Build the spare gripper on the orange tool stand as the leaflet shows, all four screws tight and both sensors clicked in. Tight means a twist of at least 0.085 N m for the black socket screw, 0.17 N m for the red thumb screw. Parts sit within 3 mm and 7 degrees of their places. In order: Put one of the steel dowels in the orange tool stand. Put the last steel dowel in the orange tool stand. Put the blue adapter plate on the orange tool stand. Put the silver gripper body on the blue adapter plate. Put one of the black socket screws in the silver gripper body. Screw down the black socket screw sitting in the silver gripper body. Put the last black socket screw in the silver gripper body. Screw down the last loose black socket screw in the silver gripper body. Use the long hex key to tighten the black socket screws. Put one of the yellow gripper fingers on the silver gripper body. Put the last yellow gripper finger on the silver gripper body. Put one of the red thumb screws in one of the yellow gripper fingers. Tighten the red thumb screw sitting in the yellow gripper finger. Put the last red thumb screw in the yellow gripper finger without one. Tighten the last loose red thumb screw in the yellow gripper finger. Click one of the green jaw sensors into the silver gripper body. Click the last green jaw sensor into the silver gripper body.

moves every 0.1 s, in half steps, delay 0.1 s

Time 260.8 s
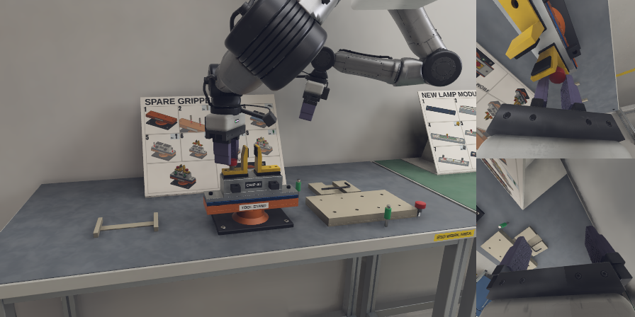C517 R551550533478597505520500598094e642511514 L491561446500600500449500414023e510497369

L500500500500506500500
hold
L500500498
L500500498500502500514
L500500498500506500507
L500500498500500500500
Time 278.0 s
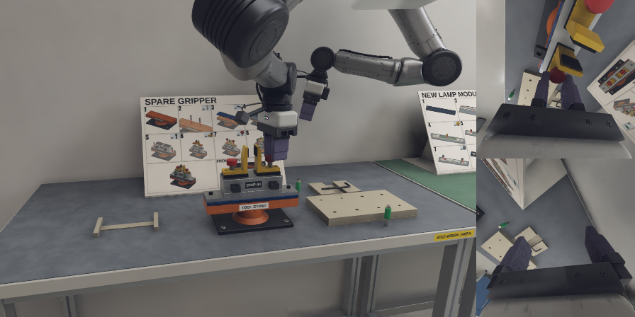C517 R552550532478597505520500598094e642511514 L520561451500600500467500594023e498489377

L499500486500614500500e454450524
L497500488500606500515
L497500492500570500506
L500500498500522500500
L504500504500462500500
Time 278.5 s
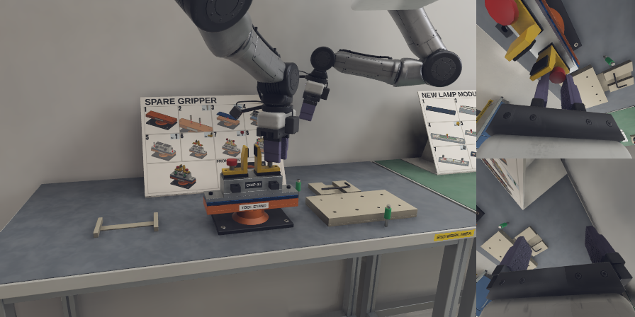C517 R551550532478597505520500598094e642511514 L520561447500600500556500583027e487478382

L503500510500412500500
L503500512500390500500
L501500514500386500500
L497500514500388500500
L495500514500388502500
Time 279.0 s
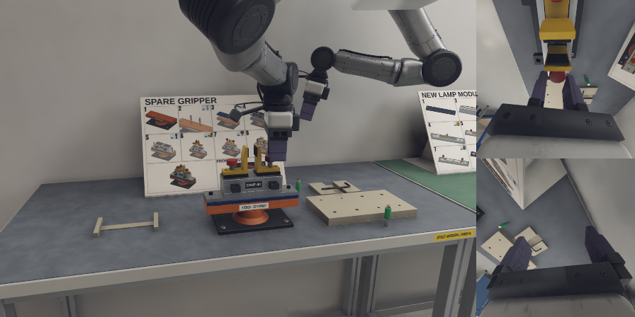C517 R552550533478597505520500598094e642511514 L520560450501600500487500599029e495487377

L493500511500388502500
L491502509500394500471
L494502505500430500500e522520496
L498500502500476500500
L502500496500538500500
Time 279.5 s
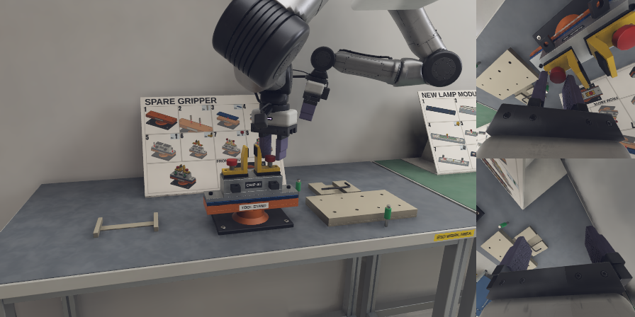C517 R552550532478597505520500598094e642511514 L519561453501600500413501550026e505496374

L509500493500588500500
L509500489500610500500
L507500487500614500500
L503500486500614500500
L501500486500612500500e454450522
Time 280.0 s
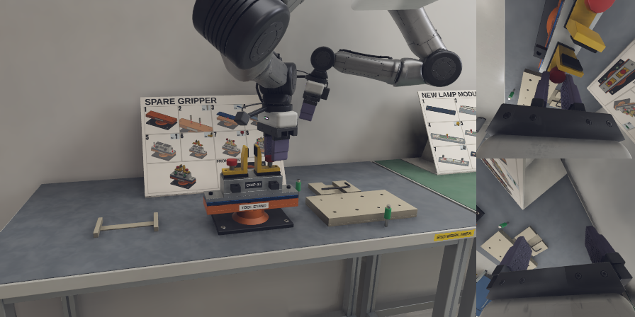C517 R552550532478597505520500598094e642511514 L520561451500600500467500594023e498489376

L497500486500612500500
L495500488500606500500
L497500494500566500500
L498498498500524500500
hold
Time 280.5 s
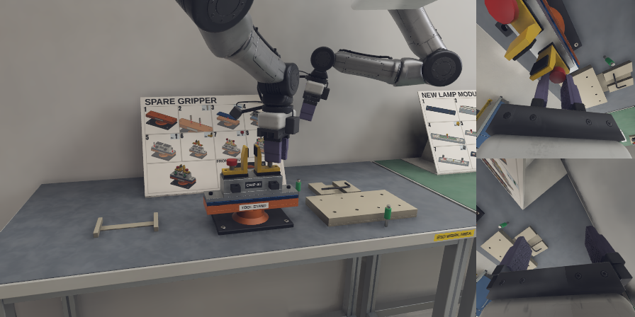C517 R551550532478597505520500598094e642511514 L520561447500600500554500584023e488478382

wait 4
L500498502
hold
hold
L500496502500504500514
L500496502500500500506
L503498506502460500500
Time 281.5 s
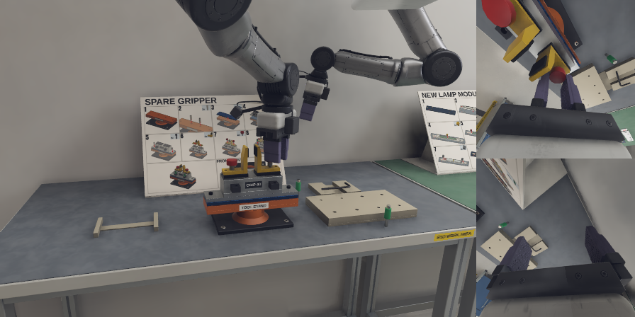C517 R552550532478597505520500598094e642511514 L520561447500600499556501583023e487478382

L505498510500414500500
L505500512500392500500
L501500514500388500500
L497502514500388500500
L495502512500388502500
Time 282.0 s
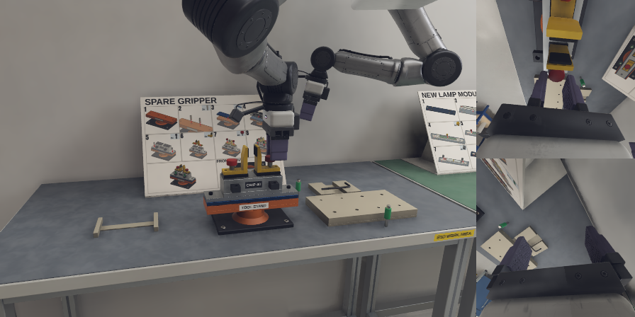C517 R552550533478597505520500598094e642511514 L520560451501600500477500597029e495487377

L493500511500388502500
L491500509500394500471
L492500505500430500500
L498502500500478500500
L504502494500538500500e479484506
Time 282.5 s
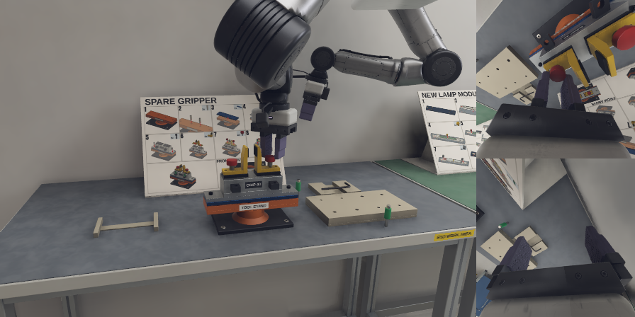C517 R552550533478597505520500598094e642511514 L519560453500600500413500549023e506497374

L509502491500588500500
L509502489500610500500
L505502486500614500500
L503502486500616500500
L499502486500616500500
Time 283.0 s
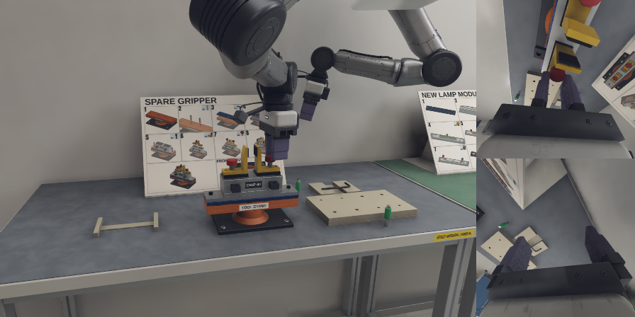C517 R552550532478597505520500598094e642511514 L521560450501600500476500597023e498489376

L495502488500616500500
L495502490500608500515e457450529
L495502494500574500507e470464524
L496502500500526500500
L499502508500464500500
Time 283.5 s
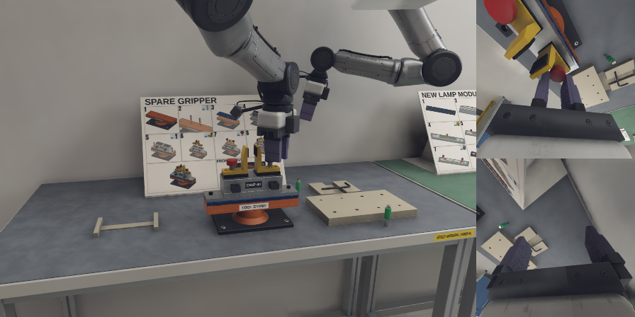C517 R551550532478597505520500598094e642511514 L520560447500600499556500583023e488478382

L503502514500416500500
L505500512500394500500
L503500512500388502500
L497500512500388502500
L495500514500386500500
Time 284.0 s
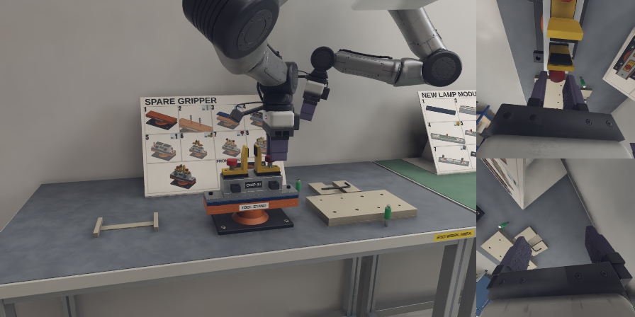C517 R552550532478597505520500598094e642511514 L520560451500600499477501597030e495487377

L493500511500386500500
L491502509500396502470
L494502505500430502500e522520496
L498500502500476500500
L502498498500538500500
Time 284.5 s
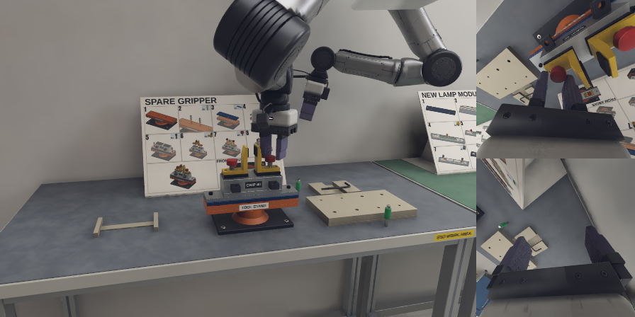C517 R552550533478597505520500598094e642511514 L519561453500600500412500548024e506497374

L509500493500588500500
L509500489500610500500
L507500487500614500500
L503500486500614500500
L499500486500612500500
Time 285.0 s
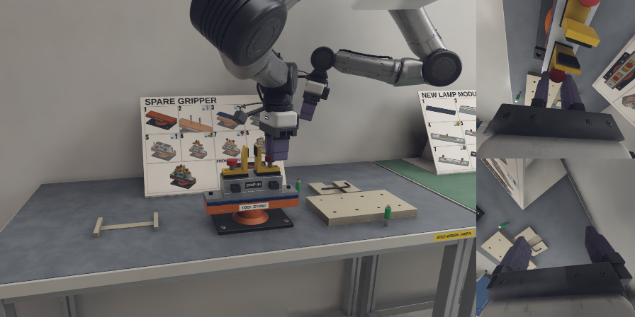C517 R552550532478597505520500598094e642511514 L520561450500600500477500597023e498489376

L497500488500612500500e454448526
L495500490500606500514
L495500494500570500506
L498500500500522500500
L501500508500462500500
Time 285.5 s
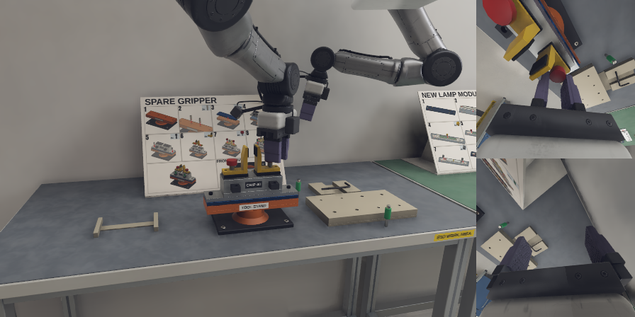C517 R552550532478597505520500598094e642511514 L520561447500600500557500582023e488478382

L503500512500414500500
L505500512500392500500
L503500512500386500500
L497500514500386500500
L495500514500386502500
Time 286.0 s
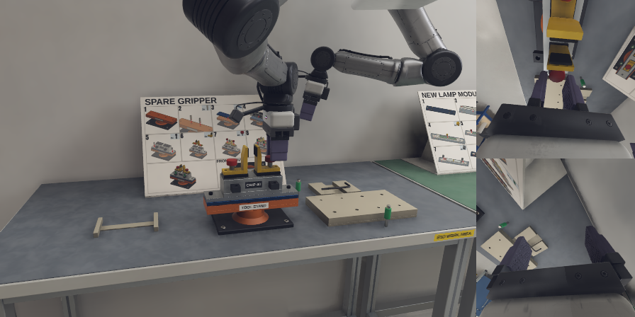C517 R552550533478597505520500598094e642511514 L520560450501600500477501597029e496487377

L493500511500388502500
L491502509500396500471
L492502505500430500500
L498500502500476500500
L504500496500538500500e480484504
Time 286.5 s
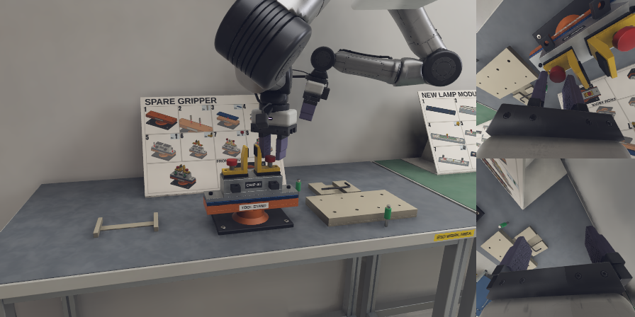C517 R552550533478597505520500598094e642511514 L519561453501600500413501549025e506497374

L509500493500588500500
L509500489500610500500
L507500489500614500500
L503500486500612500500
L501500488502612500500
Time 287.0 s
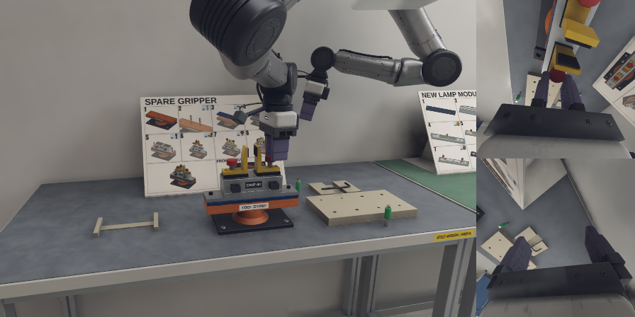C517 R551550532478597505520500598094e642511514 L520561450500600499477501597023e498489376

L497500488500612500500
L495500490500606500514e455448528
L497500494500570500506
L498500500500524500500
L501500506500462500500
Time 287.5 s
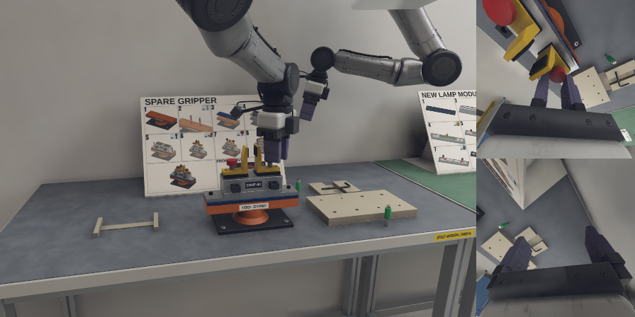C517 R551550532478597505520500598094e642511514 L520561447500600500557500582028e488478382

L505500510500412500500
L505500512500390500500
L501500514500388500500
L497500514500388502500
L495500512500388502500
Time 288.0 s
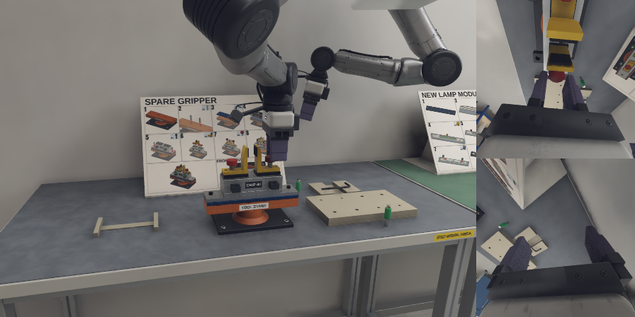C517 R552550533478597505520500598094e642511514 L520561451501600500477501597029e496487377

L493500511500388500500
L491502509500394500471
L494502505500430502500
L498500502500478502500
L502498498500538500500
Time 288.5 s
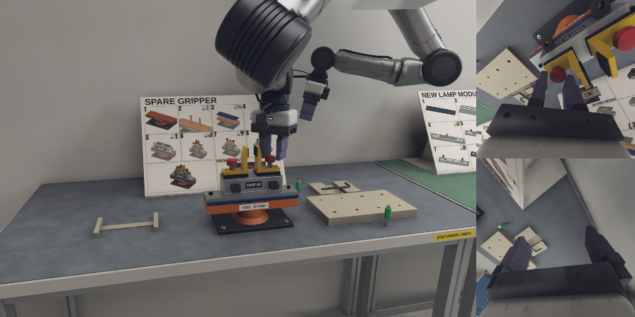C517 R552550533478597505520500598094e642511514 L519561453500600500413500549029e506497374

L509500493500586498500e461466509
L509500489500608500500
L507500489500612500500
L503500488500614500500
L501500488500614498500
